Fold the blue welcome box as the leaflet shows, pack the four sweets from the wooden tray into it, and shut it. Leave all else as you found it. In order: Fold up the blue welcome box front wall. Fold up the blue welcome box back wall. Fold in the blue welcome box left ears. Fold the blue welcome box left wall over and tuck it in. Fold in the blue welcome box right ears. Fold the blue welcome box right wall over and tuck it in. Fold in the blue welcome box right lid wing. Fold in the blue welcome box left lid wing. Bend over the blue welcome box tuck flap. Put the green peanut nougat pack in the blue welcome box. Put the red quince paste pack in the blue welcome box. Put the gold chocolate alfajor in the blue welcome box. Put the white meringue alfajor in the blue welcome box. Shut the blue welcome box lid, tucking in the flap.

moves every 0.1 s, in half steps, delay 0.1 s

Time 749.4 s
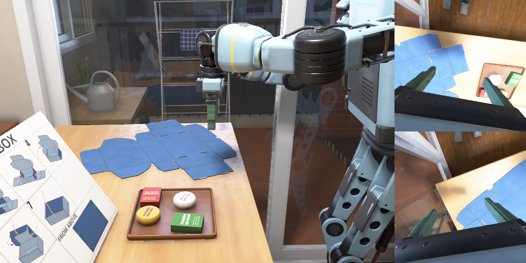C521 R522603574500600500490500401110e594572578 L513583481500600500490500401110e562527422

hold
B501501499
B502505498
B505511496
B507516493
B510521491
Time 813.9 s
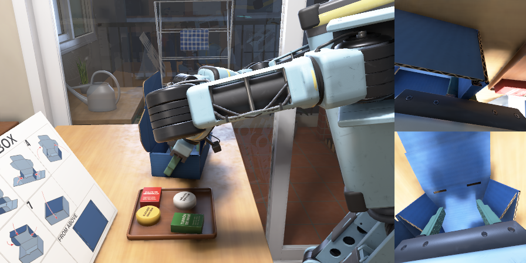C521 R492620513498599490599500485074e560567555 L480620474451587508483500401009e492548398

hold
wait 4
R502502522500500500490
R506504546500500500490
R509504567500500500480
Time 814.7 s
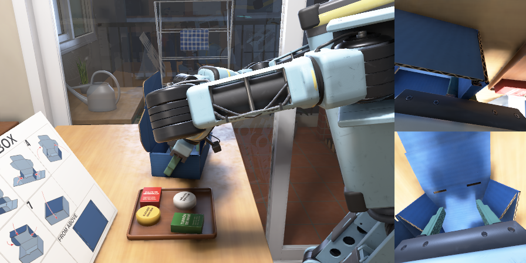C521 R492620516498599490599500485063e562567557 L480620474451587508483500401009e492548398

R510500579
R511490589
R509484590500506498500
R492484585506532498500
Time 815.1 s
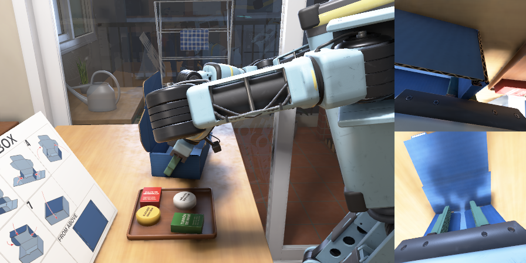C521 R495619534498599490599500485045e569565566 L480620474451587508483500401009e492548398

R476492580512562497500
R470494577514576499500
R474494578512582499500e486482499
R484496577508584497500
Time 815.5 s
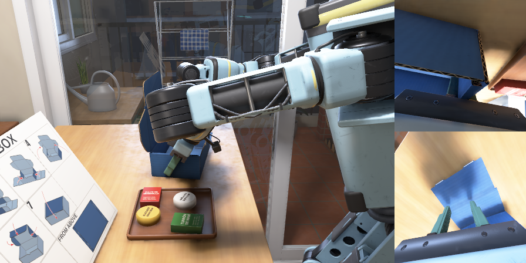C521 R491616551497600499582502442045e567562567 L480620474451587508483500401009e492548398

R498498572502584498500
R505502566500582498500
R509502564500582500500
R510504553498576500500
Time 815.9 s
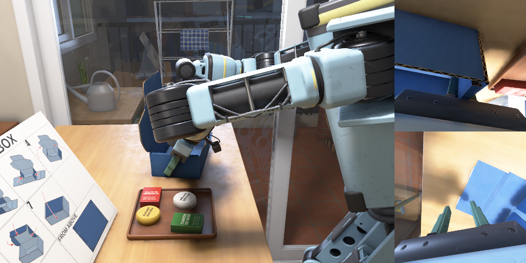C521 R491616567499600502532502405045e568561568 L480620474451587508483500401009e492548398

R512508545498566500500
R508522531500548498500
R504534520500530498500
R499536508500514500500
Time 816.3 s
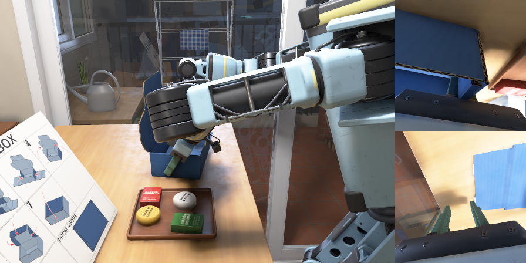C521 R493619575500600502488502401045e569563568 L480620474451587508483500401009e492548398

R498532502
hold
R498506500
R498504500
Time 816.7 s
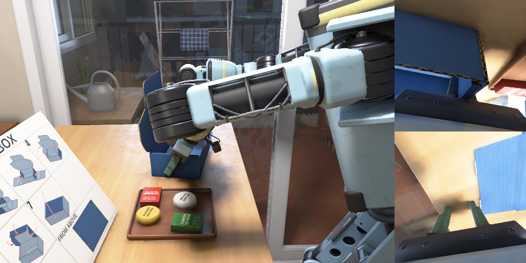C521 R493623576500600502485502401045e569564567 L480620474451587508483500401009e492548398

hold
R498504498
R499506490
R500508480500502500500
R500508474
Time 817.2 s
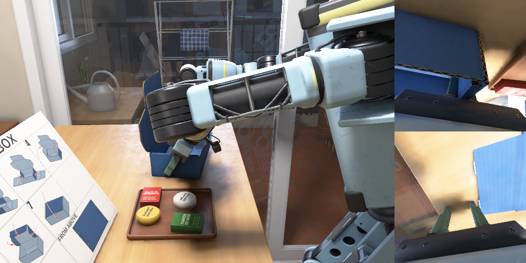C521 R493623574500600502484502401044e569565567 L480620474451587508483500401009e492548398

R498508474
R497508482e498498500
R497506486
R497498486496498498500
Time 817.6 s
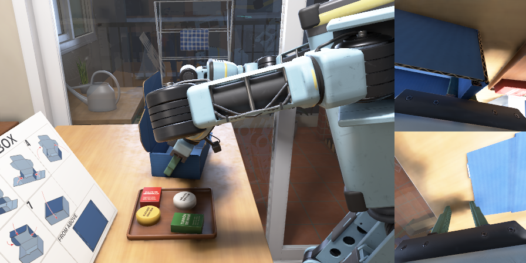C521 R493623573500600503483503401044e570564567 L480620474451587508483500401009e492548398

R497488486494498500500
R495472484490498505500
R492464479485498509500
R492466473479498512500
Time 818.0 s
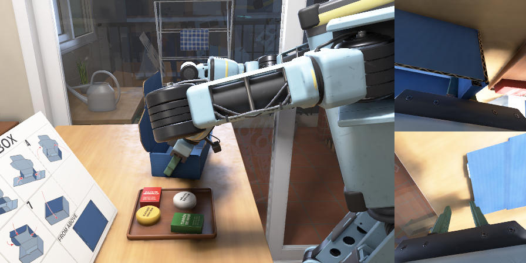C521 R493618572497600497483497401044e571564569 L480620474451587508483500401009e492548397

R491472465473498510500
R490482449469500510500
R487494433465500509500
R484514417460498507500
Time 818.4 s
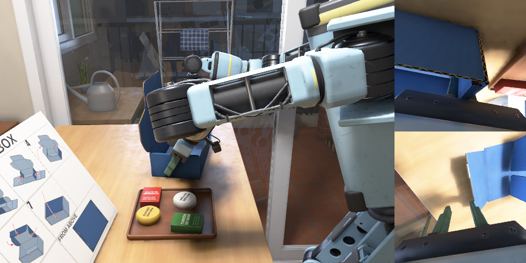C521 R492613563489597477484475405045e574565570 L480620474451587508483500401009e492548397

R484522425464498507500
R491528459488500503500
R495536484512498497500
R496532506534498493500
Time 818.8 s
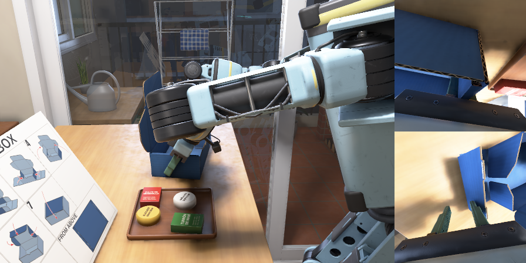C521 R490618554488594467485466407045e573570567 L480620474451587508483500401009e492548398

R499526510545500490500
R498522506543500489500
R496520502537500489500
R496512494523500492500
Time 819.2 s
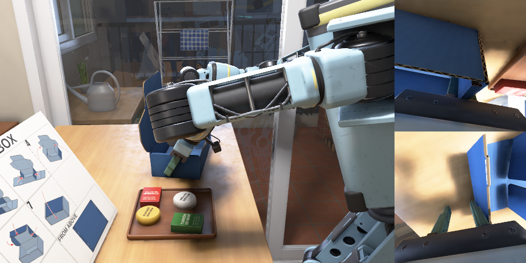C521 R491623556495600497484496401045e569568564 L480620474451587508483500401009e492548398

R495506484
hold
R497504492
hold
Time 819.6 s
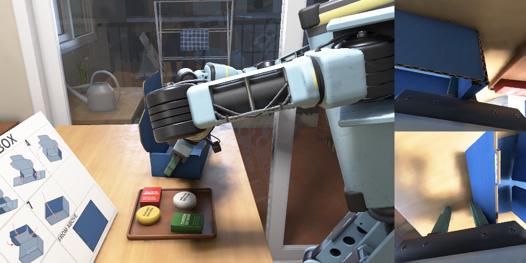C521 R490623554496600501484500401044e568568563 L480620474451587508483500401009e492548397

hold
R497494492491500509500
R497484492481500519500
R495478488468502529500e553514534
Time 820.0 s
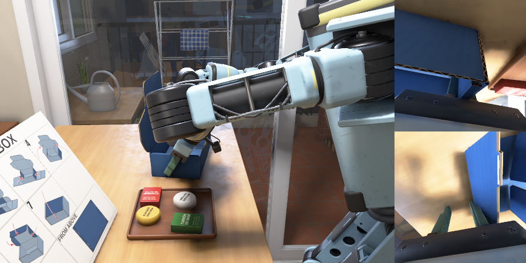C521 R490621554490599495484493402044e572570566 L480620474451587508483500401009e492548397

R495476482458504533500
R494472474453508540500
R493468466451512546500
R493468458453516544500
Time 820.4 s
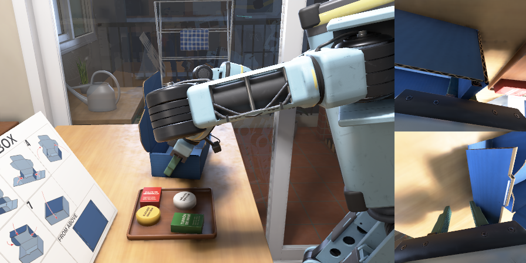C521 R490615550461585466485458411044e587576571 L480620474450587508484500401009e492548397

R494472454457516537500
R493476460468510525500
R491476467477504512500
R492470469 L500532496496500504500
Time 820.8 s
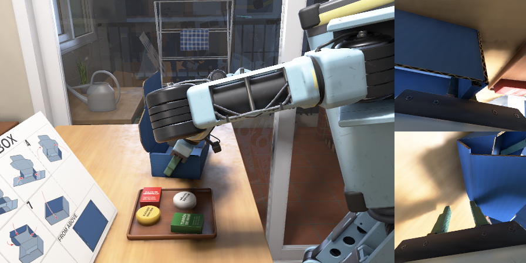C521 R489609541443566451488434425045e596583569 L480620474451586509483500401009e492548397

R492468469496500500507
R491470461
R490480451500500500508
R487490439
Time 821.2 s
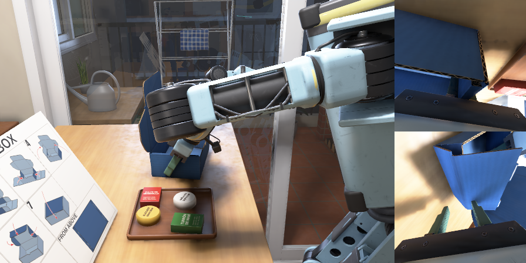C521 R487603533442565450488433426060e593583568 L480620474450586508483500401009e492548398

R485500435506500498500
R488512453524498494500
R494520478542500493494
R498524496548500492500
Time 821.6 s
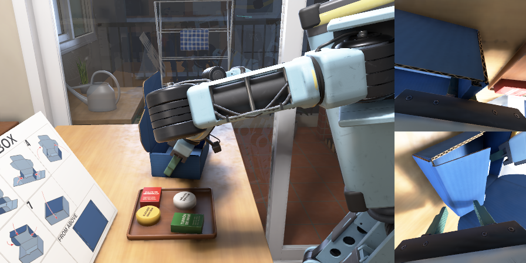C521 R486604523445574462487447416058e587583565 L480620474450586508484500401009e492548398

R498524502549500490486
R498526506547500490500
R499528508546500492488
R497532508542500493500e471490490
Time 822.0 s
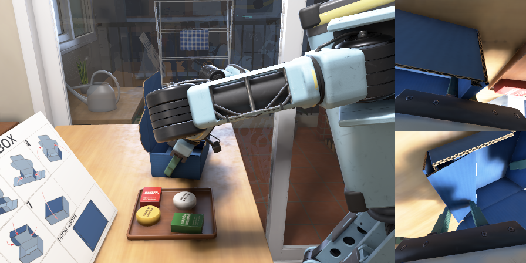C521 R486609524449586491485481403033e580580563 L480620474450586508484500401009e492548398

R496536504534500493494
R498540506522502494500
R498538504512502497473
R503530508506500502500
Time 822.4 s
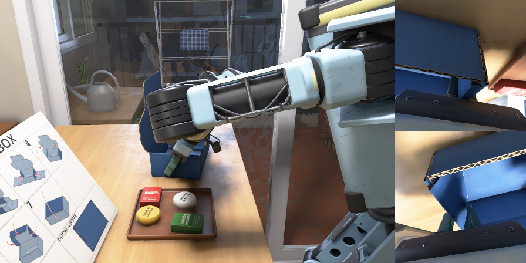C521 R486615525451587507483499401018e577580560 L480620474450586508484500401009e492548398

R504520504502498504500
R506516500500500502500
R506516500
R506516500
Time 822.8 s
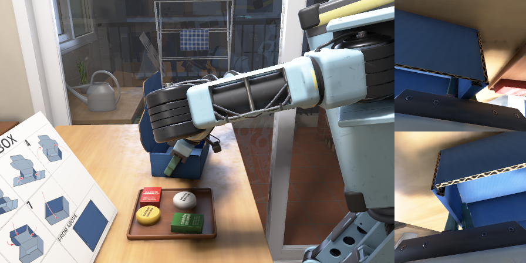C521 R486616526449585508484500401008e578581561 L480620474450586508483500401009e492548398

hold
hold
R506526500504500498508
R506538502510500497500
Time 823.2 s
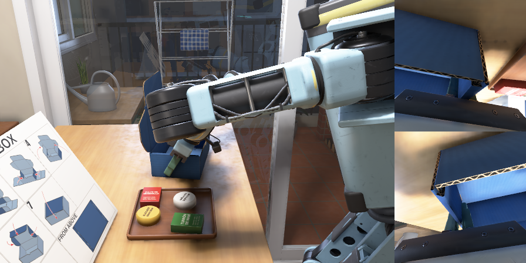C521 R486616526449585509484501401009e578581561 L480620474450586508483500401009e492548398

R506546502510500497508
R504550502508502495508
R502548502506500494508
R502552502
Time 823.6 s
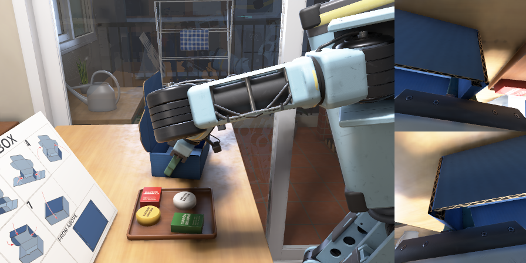C521 R487620526450586512484505401012e579582560 L480620474450586508483500401009e492548398

R500548502504500500508
R498546502
hold
hold
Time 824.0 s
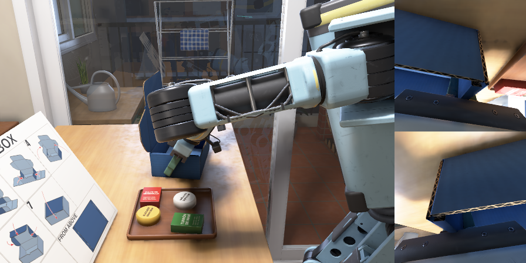C521 R487621526451586512485505401012e578582560 L480620474450586508483500401009e492548398

hold
hold
hold
R496506500502502504518
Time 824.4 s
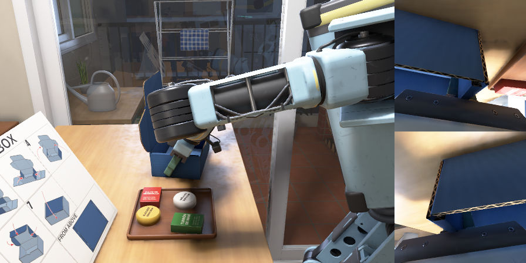C521 R488621526452587512485505401011e578582560 L480620474450586508483500401009e492548398

R498470502e499490510
R498442502e497482516
R504432502e495478514
R508430499
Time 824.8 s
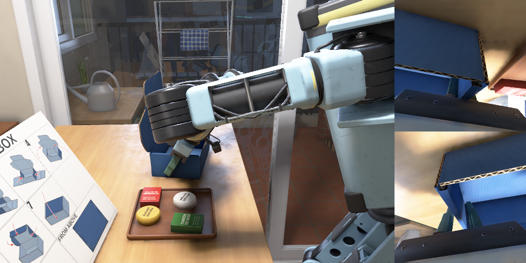C521 R488611526451586513484506401029e577579562 L480620474450586508483500401009e492548398

R508430503498500500470
R506454520489498493500
R503482536479496482500
R500490552466496471500
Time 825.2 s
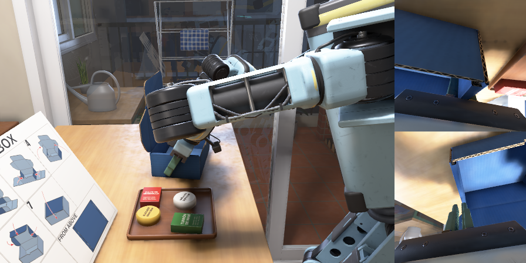C521 R490600530456589506485499401000e576574566 L480620474450586508483500401009e492548398

R501486562457496465500
R495486561457494467500
R484488551462494471500
R467490539470494476500
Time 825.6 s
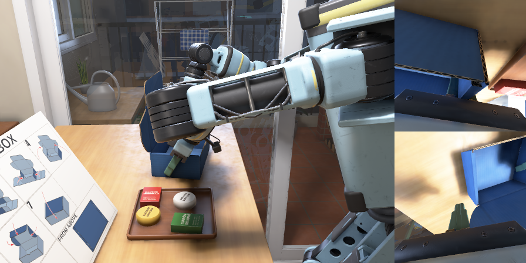C521 R489596542478595476486472405000e573567568 L480620474450586508483500401009e492548398

R452492530479494482500
R448494522483494485500
R451498518487496489500
R457500513489498491500
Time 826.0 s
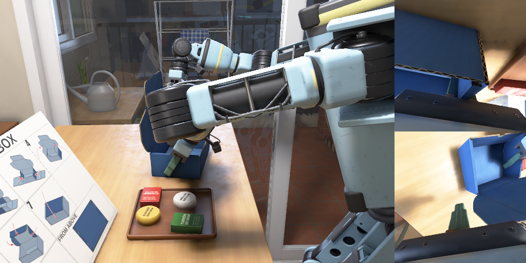C521 R479593547490592461486460409000e559557561 L480620474450586508483500401009e492548398

R462500497493498492500
R466498454
R481500429500502502500
R508502451503504508500
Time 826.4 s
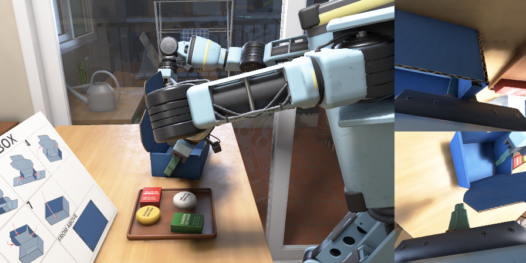C521 R473592539493590458486457411000e552553553 L480620474450586508483500401009e492548398

R533502487503506512500
R542504499501508516500e568556553
R543504489502510520500
R540504477504512526500
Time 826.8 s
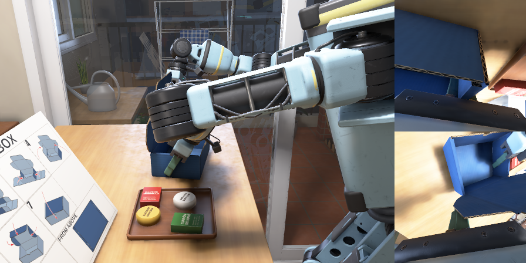C521 R481592536479590461485458410000e566565563 L480620474450586509483500402009e492548397

R535504457504514530500
R528502444504514532500
R511500437508514531500
R497500438514514531500
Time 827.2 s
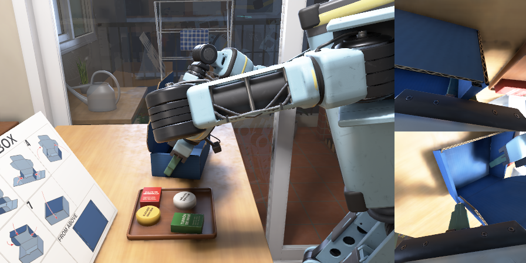C521 R487592526455584470485460410000e578576566 L480620474450586509482500402009e492548397

R482502445520512531500
R472502452524510530500
R465502463526510530500
R462502473526510530500
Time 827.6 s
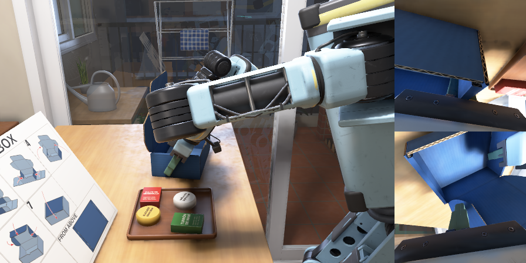C521 R483592516434575489485473405000e578581561 L480620474450586509483500402009e492548398

R459502487517506519500
R460502499
R472502504502500502500
hold
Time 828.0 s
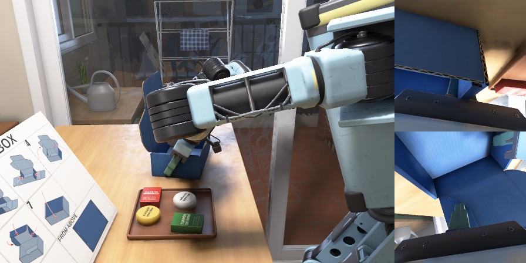C521 R476592514428569497484479404000e575582557 L480620474450586509483500402009e492548398

R494502502
hold
R498502504500500498534
R521500508499498490500
R549500514501496482500
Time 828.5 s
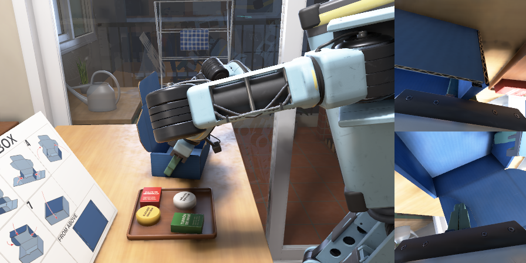C521 R477592515429570497484479403014e575581558 L480620474450586509483500401009e492548398

R578506524506496467500e513478537
R597518531510496453500
R587534529516496451500
R564552525517496457500
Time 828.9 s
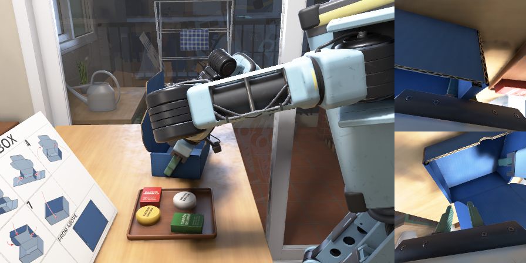C521 R494594520449586499483489402034e577577564 L480620474450586509483500401009e492548398

R535572517512496469500
R509582509507498481500
R496576504
R492558503
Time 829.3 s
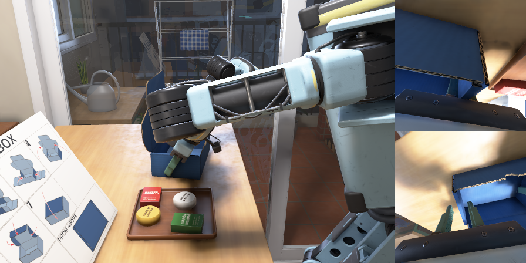C521 R501609523466594505484500401034e579580563 L480620474450586509483500401009e492548398

R494532502
R496512500500500500466
R498506500
R498510500
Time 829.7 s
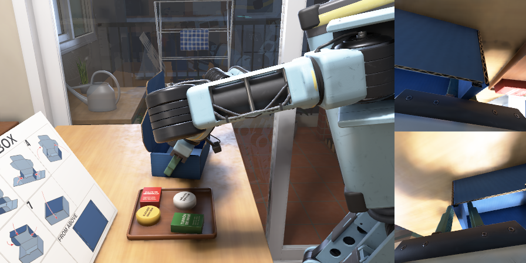C521 R500614523466594505484500401019e580581563 L480620474450586509483500401009e492548398

R498510500
R498514500
hold
hold
L498534494496498502511
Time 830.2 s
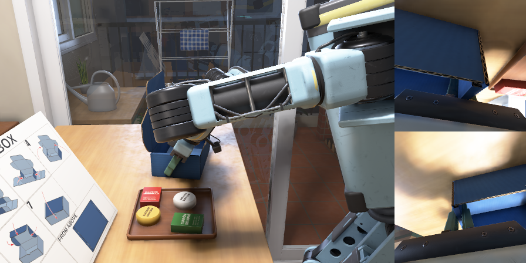C521 R500615524466594506484500401009e580581563 L480620474450586509483500401009e492548398

L498532494496498502521
L498506496
L498476496498500506500
L502450498e494470496
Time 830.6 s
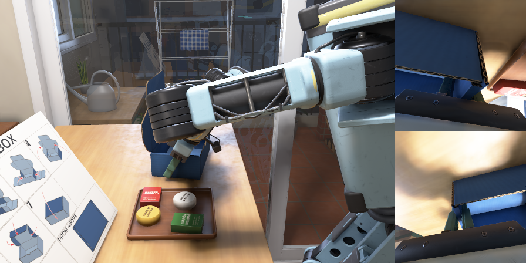C521 R500615524466594506484500401009e580581563 L480619473451587507483498401030e491548397

L506434500e494460496
L510432497e494462496
L508432493500500498470e495464486
L498452478509500483500e498474448
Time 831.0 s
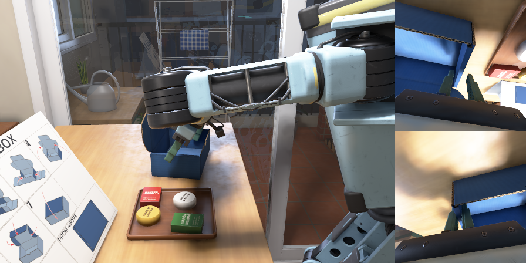C521 R500615524466594506484500401009e580581563 L482604472450586508483499402024e490539395

L487474459518502469500e505484405
L477486438526506452500e518492368
L469482430532506443500e529492361
L446478444532508447500
